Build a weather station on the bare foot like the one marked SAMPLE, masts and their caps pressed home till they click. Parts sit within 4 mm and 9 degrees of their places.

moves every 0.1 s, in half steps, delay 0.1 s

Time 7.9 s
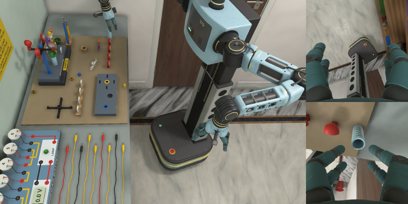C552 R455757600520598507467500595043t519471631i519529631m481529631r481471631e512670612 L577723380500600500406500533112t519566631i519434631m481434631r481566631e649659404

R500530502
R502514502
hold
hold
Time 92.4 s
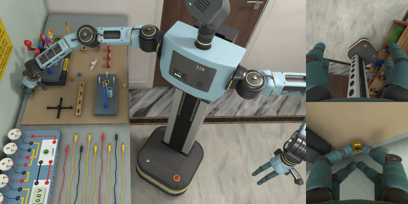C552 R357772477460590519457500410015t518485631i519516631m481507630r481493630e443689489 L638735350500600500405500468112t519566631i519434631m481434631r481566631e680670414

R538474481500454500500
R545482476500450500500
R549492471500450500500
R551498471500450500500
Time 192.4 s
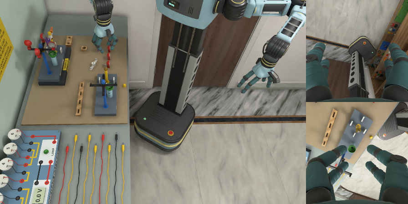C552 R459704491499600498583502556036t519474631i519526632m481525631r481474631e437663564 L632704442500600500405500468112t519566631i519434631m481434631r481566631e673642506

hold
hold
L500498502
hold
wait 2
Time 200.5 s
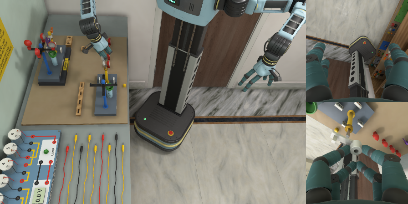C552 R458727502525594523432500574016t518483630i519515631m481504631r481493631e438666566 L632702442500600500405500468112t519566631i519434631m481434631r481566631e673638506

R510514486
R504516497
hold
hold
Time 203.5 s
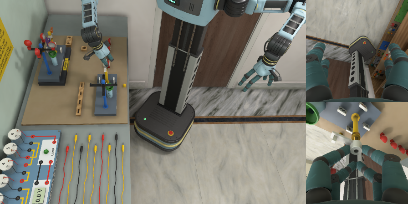C552 R460737499527593523441498580016t518483630i519515631m481504631r481493631e440671561 L632702442500600500405500468112t519566631i519434631m481434631r481566631e673638506

R500522502
hold
R501502504498500502500
hold
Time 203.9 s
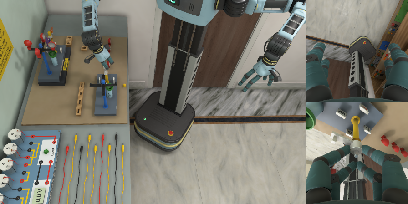C552 R460741499527593523441498580016t518483630i519515631m481504631r481493631e441672561 L632702442500600500405500468112t519566631i519434631m481434631r481566631e673637506

hold
R498502502
Rt500505499i500492498m500491496r500509497
Rt500499500i500501500m500499500r500499500
Rt500498500i500502500m500502500r500498500
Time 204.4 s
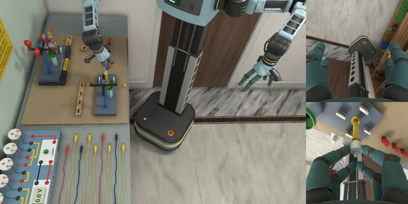C552 R460741499526594522441498580016t518482630i519515631m481504631r481493631e441672561 L632702442500600500405500468112t519566631i519434631m481434631r481566631e673638506

Rt500496500i500504500m500504500r500496500
R500500502t500490500i500510500m500516499r500485499
Rt500487500i500513500m500520499r500484499
Rt500492500i500508500
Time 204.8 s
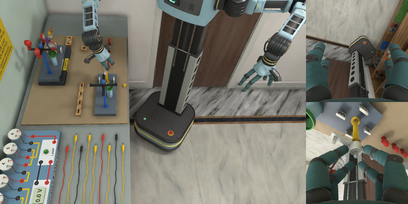C552 R460741499527594522441498580031t518475631i519521631m481513632r481484631e441672561 L632702442500600500405500468112t519566631i519434631m481434631r481566631e673638506

Rt500501500i500503500m500509500r500493500
Ri500499500
hold
R500490502
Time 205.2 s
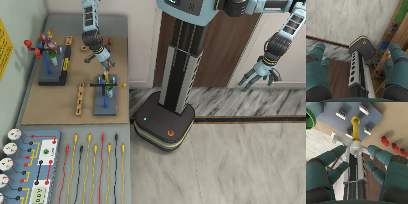C552 R460741499527594522441498580038t518473631i519527631m481525631r481474631e441672561 L632702442500600500405500468112t519566631i519434631m481434631r481566631e673638506

R501476504
R505462503
R510454503500498500500
R531474502498494502500
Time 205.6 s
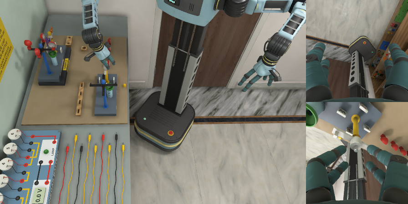C552 R460737499526594522441498580037t518473631i519526631m481526631r481474631e440671562 L632702442500600500405500468112t519566631i519434631m481434631r481566631e673638506

R557512500495490505500
R579556499493486507500e512522482
R589584500491482507500
R587596500491482507500
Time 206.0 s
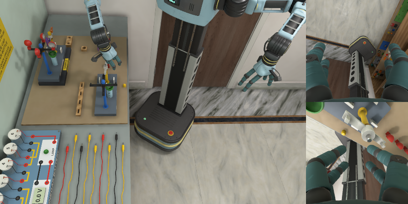C552 R469740498522595521436498577037t518473631i519526631m481526631r481474631e441672561 L632702442500600500405500468112t519566631i519434631m481434631r481566631e673637506

R579600501489482506500
R565596501489484506500
R547588502491486505500
R531576504493488505500
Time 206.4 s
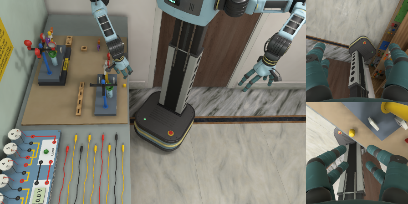C552 R482757498517597518428499570037t518473631i519526631m481526631r481474631e445679556 L632702442500600500405500468112t519566631i519434631m481434631r481566631e673637506

R517560504494490503500
R508542503494494503500
hold
hold
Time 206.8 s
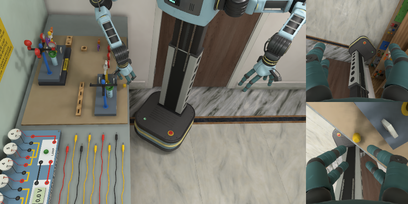C552 R485767498514598516425500566037t518473631i519526631m481526631r481474631e449684554 L632702442500600500405500468112t519566631i519434631m481434631r481566631e673637506

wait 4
R498500502
hold
hold
R498520502t500501500i500497499m500496499r500503499
R496538501t500505499i500492498m500491498r500509498
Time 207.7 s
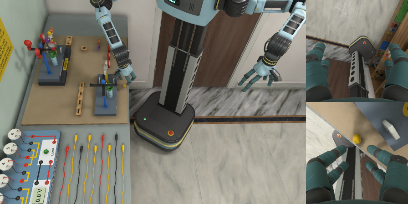C552 R485767498513598516425500566037t518473631i519526631m481526631r481474631e449684554 L632702442500600500405500468112t519566631i519434631m481434631r481566631e673637506

R496546501t500501500i500497500m500497499r500503500
R496540501t500505499i500492498m500492498r500508498
R498526502t500500501i500503501m500504501r500497501
Rr500496501
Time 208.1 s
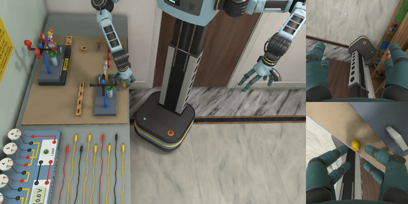C552 R484774498514598516425500566028t518476630i519521630m481520630r481480630e451687553 L632702442500600500405500468112t519566631i519434631m481434631r481566631e673637506

hold
hold
Rt500504500i500496500m500496500r500504500
hold
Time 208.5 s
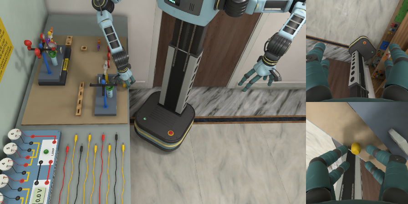C552 R484775498513598516425500566031t518477631i519524631m481524631r481476631e451687553 L632702442500600500405500468112t519566631i519434631m481434631r481566631e673637506

Rt500505500m500495500
Rt500505500i500496500m500496500r500504500
Rt500505500i500496500m500496500r500504500
Rt500505500i500496500m500496500r500504500
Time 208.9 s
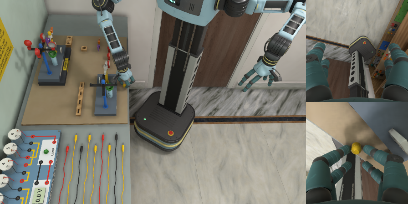C552 R484775498513598515425500566020t518482631i519518631m481518631r481482631e451687553 L632702442500600500405500468112t519566631i519434631m481434631r481566631e673637506

Rt500505500i500496500m500496500r500504500
Rt500505500i500496500m500496500r500504500
Rt500499500i500501500m500496500r500504500
Rm500496500r500504500
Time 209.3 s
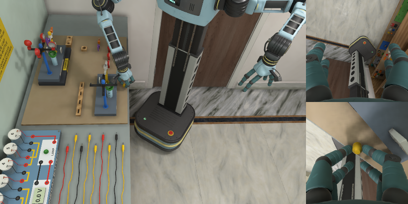C552 R484775498513598515425500566015t518485632i519516631m481513631r481486631e451687553 L632702442500600500405500468112t519566631i519434631m481434631r481566631e673637506

Rm500501500r500504500
Rr500504500
Rr500504500
Rr500504500
Rr500504500
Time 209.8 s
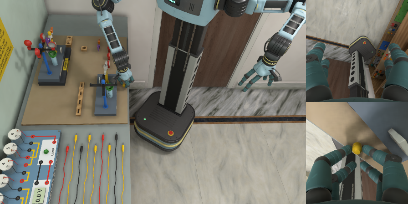C552 R484775498513598515425500566017t518484631i519517631m481514631r481493631e451687553 L632702442500600500405500468112t519566631i519434631m481434631r481566631e673637506

Rt500502499i500497499m500497499r500502499
Rt500506498i500492497m500491497r500506497
Rt500509497i500487496m500487495r500510495
R500500502r500509495
R500496502t500505499i500492498m500495498r500504498
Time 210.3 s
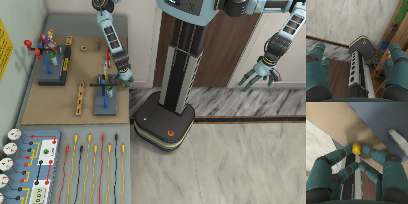C552 R484775498513598516425500566013t518486630i519516630m481509629r481496629e451687553 L632702442500600500405500468112t519566631i519434631m481434631r481566631e673637506

R500492502t500502500i500495499m500499500r500501500
R500480502500496498500
R498466502500492498500t500503499
R496440503500486500500i500495498m500498499r500502499
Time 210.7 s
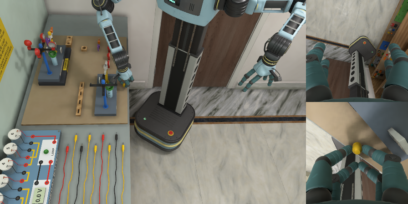C552 R484774498513598516424500566014t518485631i519516631m481509630r481496630e451687553 L632702442500600500405500468112t519566631i519434631m481434631r481566631e673637506

R494418503500480500500
R487396506500474500500m500497499
R478384505500470500500t500505498i500493498m500496498r500504498
R465380507500468500500i500492497m500494498r500505497
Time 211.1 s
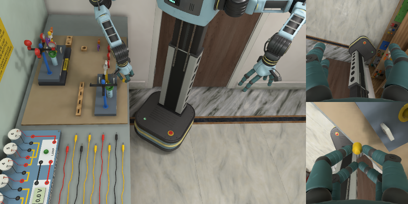C552 R483762498512598516418500558014t518486631i519516631m481509630r481496630e447682554 L632702442500600500405500468112t519566631i519434631m481434631r481566631e673637506

R452382507502468500500t500506498i500490497m500493497r500506497
R437390509502468500500t500506498i500489496m500492497r500507497
R424398508502468500500t500507497i500488495m500491496r500508496
R418410509502470500500
